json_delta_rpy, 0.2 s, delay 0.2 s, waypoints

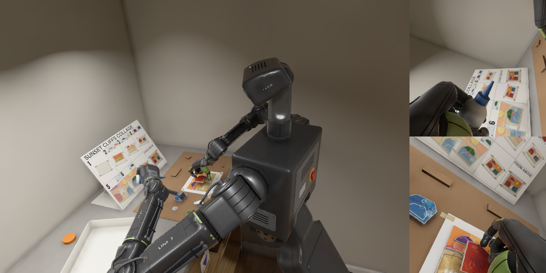R 460 -133 31, 0 1 -100, 99 10 1, 27, tips 16 18 107, 16 76 108, 6 45 65, -10 41 58, -22 41 52. L 521 133 175, 75 -5 -66, -43 73 -54, 4, tips 16 -34 123, 20 -55 125, 4 -52 124, -13 -51 121, -26 -60 109. Base. Camera -222 634 769, 57 -69 -44, -80 -60 -9

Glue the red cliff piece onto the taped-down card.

{"right": {"position": {"x": -24.8, "y": 16.4, "z": -10.0}, "rotation": {"roll": -0.1, "pitch": 0.1, "yaw": 1.2}, "grip": 0.12, "thumb": {"thumb_x": 0.1, "thumb_y": 3.3, "thumb_z": -0.8}, "index": {"index_x": 0.2, "index_y": -4.6, "index_z": -1.7}, "middle": {"middle_x": 0.0, "middle_y": 0.0, "middle_z": -0.1}, "ring": {"ring_x": -0.2, "ring_y": 0.2, "ring_z": -0.1}, "little": {"little_x": 0.7, "little_y": -0.9, "little_z": 0.5}}, "left": {"position": {"x": -0.2, "y": -0.2, "z": -0.2}, "rotation": {"roll": 0.1, "pitch": 0.0, "yaw": 0.0}, "grip": 0.00, "thumb": {"thumb_x": -0.5, "thumb_y": -5.8, "thumb_z": -1.2}, "index": {"index_x": 0.7, "index_y": 3.5, "index_z": -1.1}, "middle": {"middle_x": 0.0, "middle_y": 0.1, "middle_z": -0.1}, "ring": {"ring_x": 0.7, "ring_y": 1.4, "ring_z": -0.9}, "little": {"little_x": 1.1, "little_y": 1.3, "little_z": -0.3}}, "base": {"forward": 0.0, "left": 0.3, "turn_left": 0.0}}
